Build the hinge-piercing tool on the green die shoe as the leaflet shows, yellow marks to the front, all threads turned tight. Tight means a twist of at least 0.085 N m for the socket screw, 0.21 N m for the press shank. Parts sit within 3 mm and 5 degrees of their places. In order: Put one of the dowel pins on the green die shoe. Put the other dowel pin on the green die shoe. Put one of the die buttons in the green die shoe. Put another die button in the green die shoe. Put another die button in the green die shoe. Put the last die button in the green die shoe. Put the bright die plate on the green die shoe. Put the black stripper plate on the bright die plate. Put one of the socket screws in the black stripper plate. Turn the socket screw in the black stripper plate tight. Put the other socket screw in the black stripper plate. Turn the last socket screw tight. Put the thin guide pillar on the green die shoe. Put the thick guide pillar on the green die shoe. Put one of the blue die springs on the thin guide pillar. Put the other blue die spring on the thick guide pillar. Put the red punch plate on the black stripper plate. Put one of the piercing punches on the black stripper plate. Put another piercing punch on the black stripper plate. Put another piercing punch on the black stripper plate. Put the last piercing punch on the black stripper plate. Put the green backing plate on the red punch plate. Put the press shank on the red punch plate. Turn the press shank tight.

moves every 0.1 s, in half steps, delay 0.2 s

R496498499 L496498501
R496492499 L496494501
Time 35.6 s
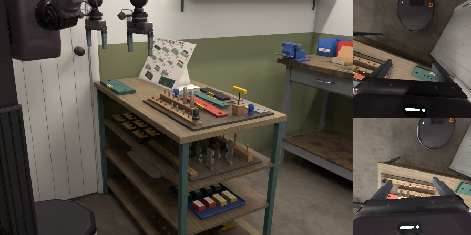C519 R461564629500600500427500568110e431479561 L402567695500600500426500568110e332458705

R496480501e503482503 L498480498e504484499
R498468500e505468503 L498468498e506470501
R498468498e505466503 L496470501e506468501
R496482499e503480503 L496484501e506482501
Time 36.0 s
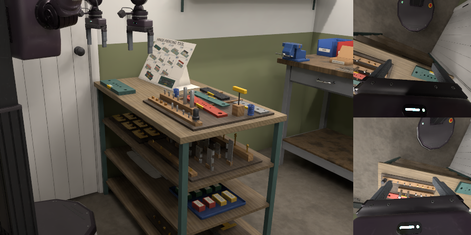C519 R461560629500600500427500568110e431476561 L402563695500600500426500568110e332454705

hold
hold
L496498499
hold
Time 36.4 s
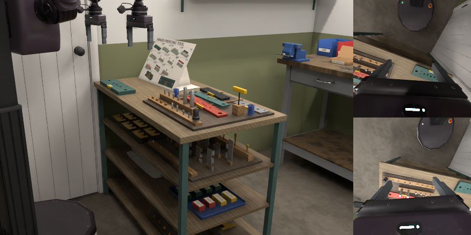C519 R461558629500600500427500568110e431473562 L402561695500600500426500568110e332452705

hold
B502498497
B506491490
B512482481
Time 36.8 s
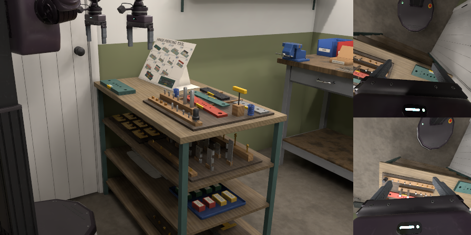C519 R461557629500600500427500568110e431473561 L402561695500600500427500568110e333452705

B517473472
B522465463
L507500494 B526458456
B529453450
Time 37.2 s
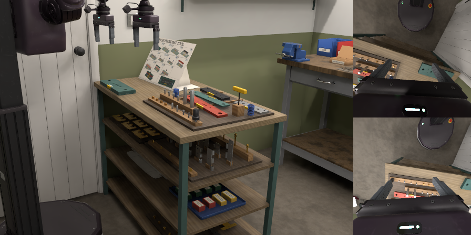C519 R473557616500600500433500574110e438473551 L420561687500600499432501574110e352452702

B532448446
B533446443
B533445442
B533445442
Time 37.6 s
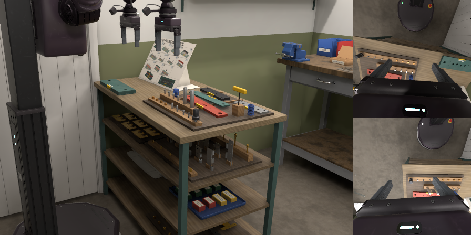C519 R495558588500600500446500584110e449473529 L455561666500600500445500584110e389452693

B533446443
B531450447
B528455452
B524461459
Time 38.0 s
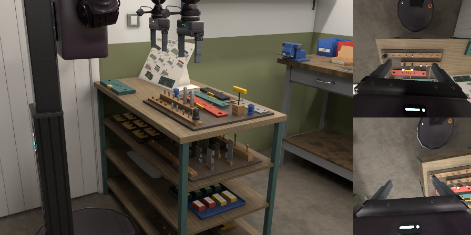C519 R513558553499600500461500592110e457473504 L487561638499600500461500592110e426452676

B520468466
B515476474
B510485484
B504494494
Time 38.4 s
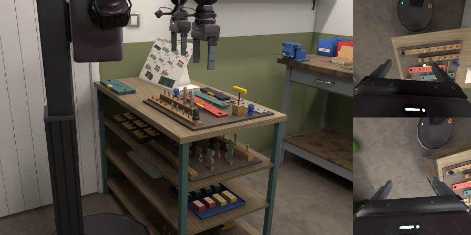C519 R520558530500600500472499596110e459473488 L504561617500600500472500596110e447452663

hold
hold
hold
hold
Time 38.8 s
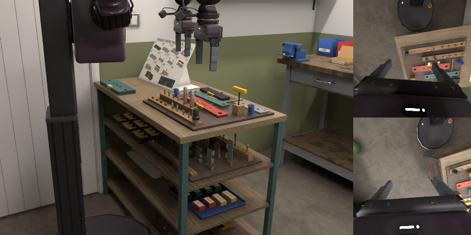C519 R520557530500600500472500596110e460473487 L504561617500600500472500596110e449452661

hold
hold
hold
hold
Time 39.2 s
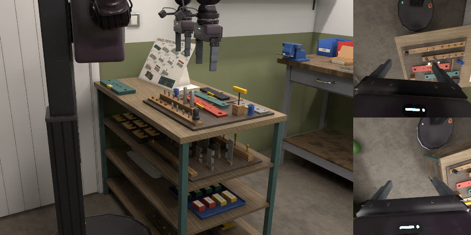C519 R521558529500600500472500596110e460473487 L505561616500600500472500596110e450452661

hold
L496510509500478500460
L496524517500454500460
L494536526500434500460e537528543
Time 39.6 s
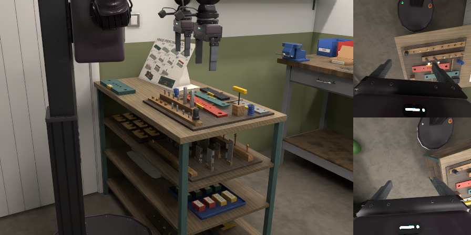C519 R520557529500600500472500596110e460473487 L504562617500600500466500594110e450452661

L491542533500418500500e541536552
L488544538500410500460
L488544538500408498460
L487544534500408498460
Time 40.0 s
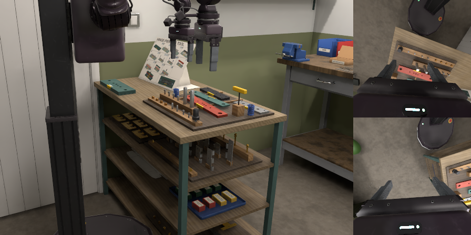C519 R521558529500600500472500596110e460473487 L503571623499600500419500559071e457459672

L489544531500410500460
L491544533500410500460
L491542533502412500464e519532528
L491540533500416500500e516530525
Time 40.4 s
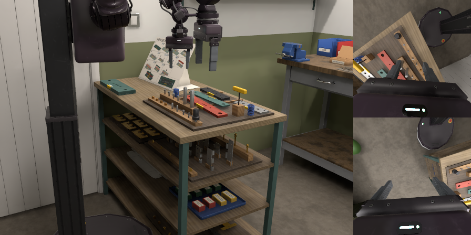C519 R520558529500600500472500596110e460473487 L501582631500600499401500484036e463467681

L491540531500418500500
L489544533500416500500
L488548538500412500500e514556544
L490548537500410498500e512564551
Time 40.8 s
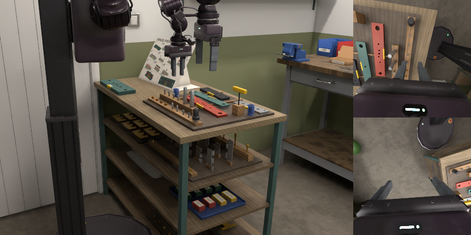C519 R520558529500600500472500596110e460473487 L500591638500600500425499434022e466475688

L490546535502410498500
L490544535500410500500
L490544535500410500500
L491544531500412500500
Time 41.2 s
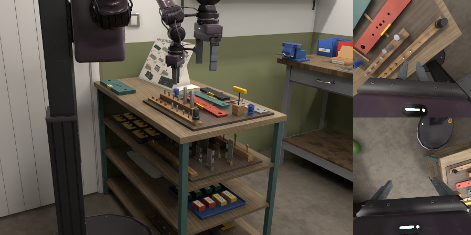C519 R520558529500600500472500596110e460473487 L498601645500600499485499401022e467487698

L492544528500418500500e497560531
L493540522500440500500e498554525
L493536516500464500500e501540514
L498532509502484498500e504538507
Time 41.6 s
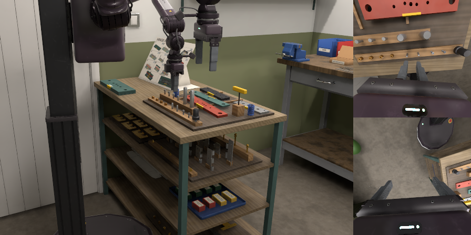C519 R520558529500600500472500596110e460474487 L497611651500600499542500409022e466499704

L497530503e504540507
L496518501500500500500e501526506
hold
hold
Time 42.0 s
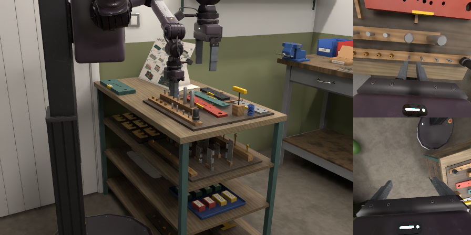C519 R520557529500600500472500596110e460473487 L497617652500600500549500413022e467506706

hold
hold
hold
L497498503
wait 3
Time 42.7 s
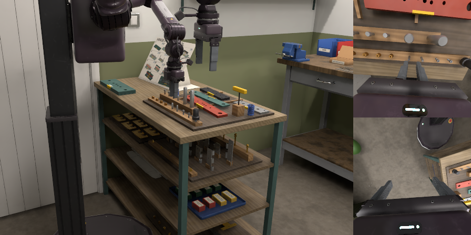C519 R520558529500600500472500596110e460474487 L496617653500600500549500413022e467506706

L493516506e497524507
L490532510e491540516
L490540510
L492540508
L495536505
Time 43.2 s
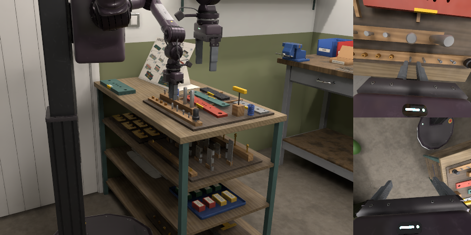C519 R520558529500600500472500596110e460474487 L495622654500600500549500413022e466512708

L496528501500500500478
L498514500
hold
L498500500
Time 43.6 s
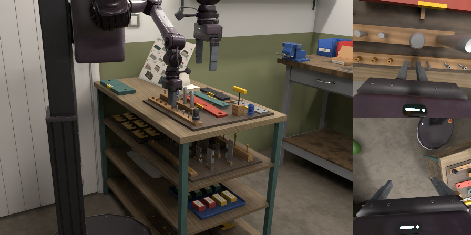C519 R520558529500600500472500596110e459474487 L495629655500600500549500413022e467516708

hold
hold
L496498501
L496488501
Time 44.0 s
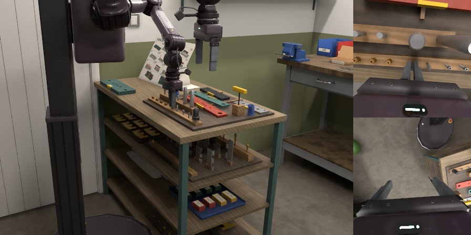C519 R520558529500600500472500596110e459474487 L495629655500600500549500413007e467516708

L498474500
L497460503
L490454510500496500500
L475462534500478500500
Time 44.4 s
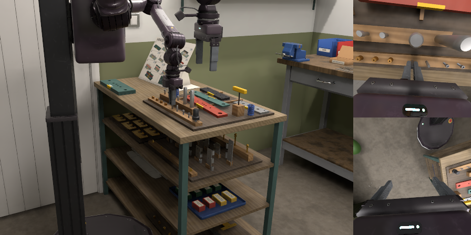C519 R520558529500600500472500596110e459474487 L495624655500600500549500413007e465513709

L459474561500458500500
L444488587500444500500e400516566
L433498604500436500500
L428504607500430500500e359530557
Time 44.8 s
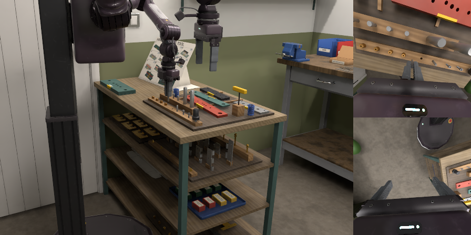C519 R520558529500600500472500596110e460474487 L487618667500600500571500430007e450512720

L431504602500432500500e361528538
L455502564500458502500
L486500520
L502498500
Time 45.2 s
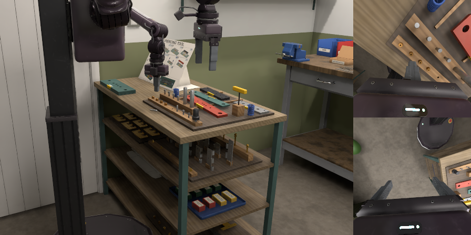C519 R520557530500600500472500596110e460474487 L473619687500600499595500469000e422517729

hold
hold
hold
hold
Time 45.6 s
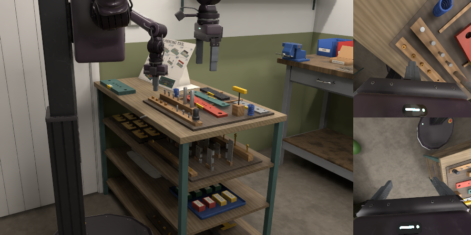C519 R521558529500600500472500596110e460473487 L474619687499600500595500468000e422517728

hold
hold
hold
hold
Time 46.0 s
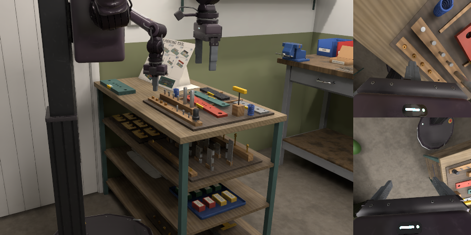C519 R520557529500600500472500596110e460473487 L474619687500600500595500468000e422517729

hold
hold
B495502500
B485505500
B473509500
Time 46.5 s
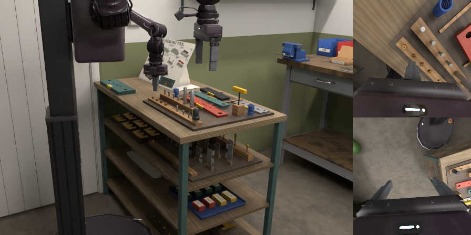C519 R520558529500600500472500596110e459473487 L474619687499600500595500468000e422517729

B463513501
B454516501
B447518501
B442520501
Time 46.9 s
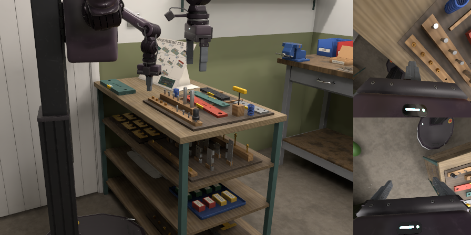C519 R507558530499600500472500596110e442474487 L460619687499600500595501468000e404517729

B441521501
B441521501
B443520501
B447518501
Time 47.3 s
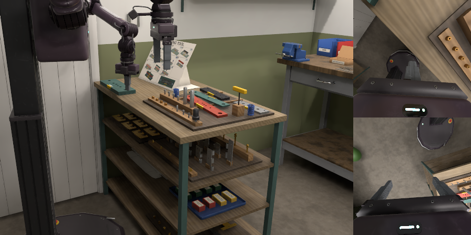C519 R479557532500600500472500596110e416473489 L432619689500600500595500468000e377517731

B454516500
B463513500
B473510500
B484506501
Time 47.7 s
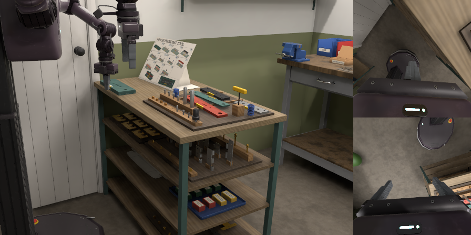C519 R455557533500600500472500596110e395473491 L408619691500600500595500469000e355517732

hold
hold
hold
hold
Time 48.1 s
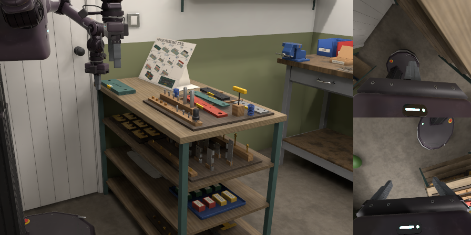C519 R449557534500600500471500596110e390473491 L402619691500600500595500469000e351517732

hold
hold
hold
hold
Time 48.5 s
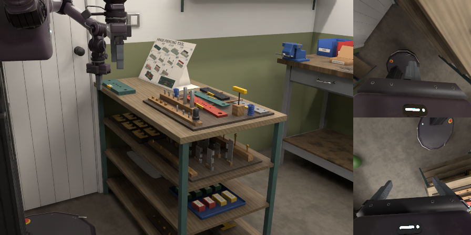C519 R450557534500600500471500596110e390473491 L403619691500600500595500469000e351517732

hold
hold
L490510484500512500524
L480524466500528500500
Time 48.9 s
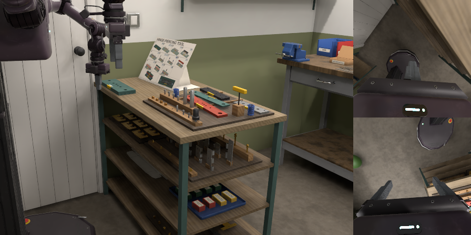C519 R450558534500600500471500596110e390473491 L403619691499600500595500469000e351517732

L471542445500546500500
L463560430500560500500e550534493
L463574427500562500500
L463582430500556498500
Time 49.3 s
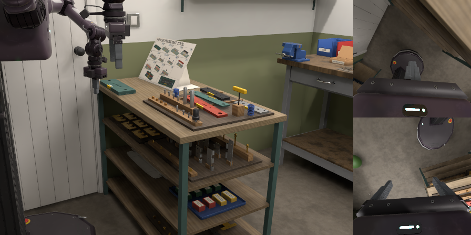C519 R450557534500600500471500596110e390473491 L398626682499600500584501445010e359521731

L465588438500550498500e548568475
L467594444500548498500
L469596446498546498500e533576466
L471596447500546498500e530578460
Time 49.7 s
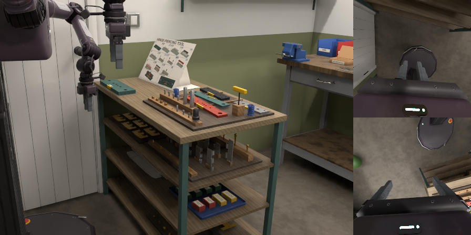C519 R450558534500600500471500596110e390473491 L390645667499600500554501416024e371536725

L471594447500546498500e526576453
L469592448500544498500e519574450
L473586453500540498500e515566451
L477574460498536500500e502560456
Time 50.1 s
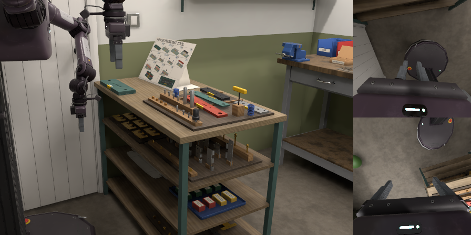C519 R450557534500600500471500596110e390473491 L384667655500600500521501402024e377553715

L483550471498526500500e497540470
L488530482500516498500
L494514493
L498504498
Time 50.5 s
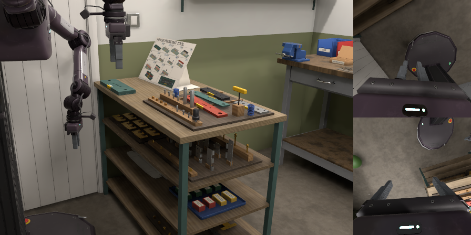C519 R450557534500600500471500596110e390473491 L380681647500600500497500400024e378563707

hold
hold
R496500501 L498500500
R496506501e502506502 L498506500e500506500
R496512501e502514502 L498514500e500514500
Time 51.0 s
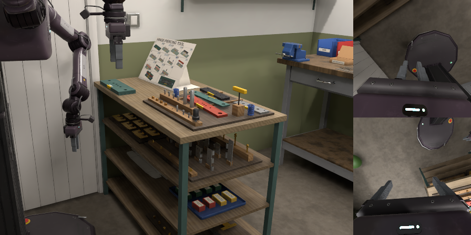C519 R450558534500600500471500596110e390473491 L380683647500600500495500400024e378563707

R496520501e502522502 L498522502e500522502
R498526502e502528502 L498528502e500528502
R498534500e503534503 L498534500e500536500
R498540500e504540501 L498540500e500540500
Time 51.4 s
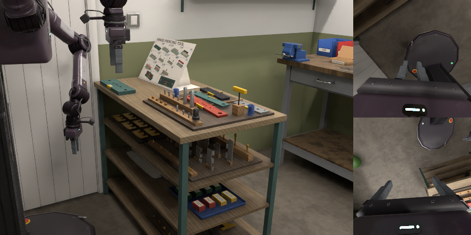C519 R450563534500600500471500596110e390478491 L380687647500600500495500400024e378568707

R496546501e506544499 L498548500e501544496
R496548501e506544499 L498550500e501546494
R496544501e504540501 L500544500e502542498
R498540500e504538501 L500540500e500540500
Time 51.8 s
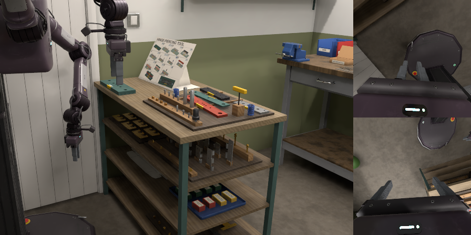C519 R450573534500600500471500596110e391488490 L379698647500600500495500400024e378578706

R498536500e502538502 L498536500e500538502
R496538501e502540502 L498540500e500540500
R496538501e502538502 L500540502e500540500
R498536500e503536503 L498536500e500538500
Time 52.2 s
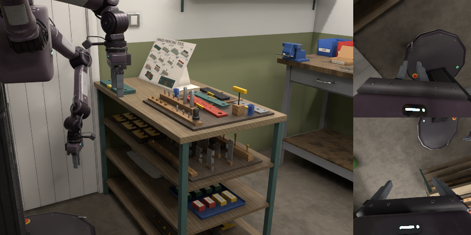C519 R450582534500600500471500596110e391497490 L380707647500600500495500400024e378587706

R498536500e504538501 L498538500e502538500
R498536502e504538501 L498540500e502538500
R497536503e502538502 L500538500e500538500
R496536501e502538502 L500536500e500538502
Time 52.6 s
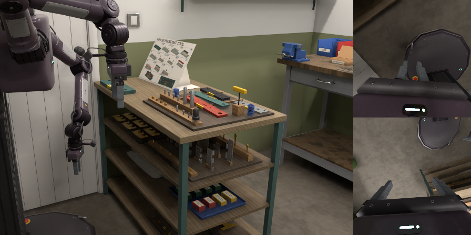C519 R450592534500600500471500596110e391505490 L379717647500600500495500400024e378595706

R498536500e502538502 L498536500e500538502
R498540500e502538502 L498540500e500540500
R498540500e502538502 L498540500e500540500
R496538501e502540502 L498538500e500540500
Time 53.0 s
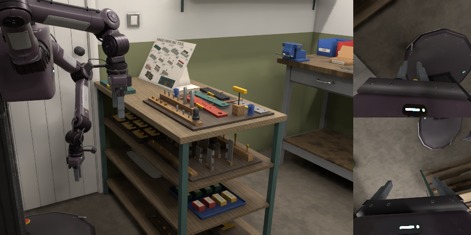C519 R450599534500600500471500596110e391514491 L380724647500600500495500400024e378604706

R496538501e502540502 L498540502e500540500
R496538501e502540502 L500540500e500540500
R498536500e502538502 L500538500e500540500
R498538500e504538501 L498540500e500540500
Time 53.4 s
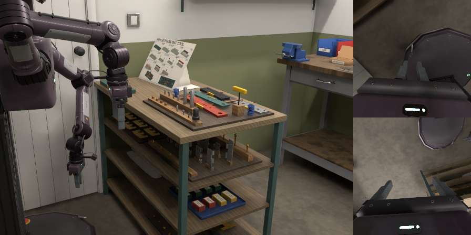C519 R450608534500600500471500596110e391523491 L379733647500600500495500400024e378613706

R498538500e502538502 L498538500e502538500
R498538500e502540502 L498538500e502540500
R498538500e502540502 L500540500e500540500
R497538503e502538502 L500540500e500540500
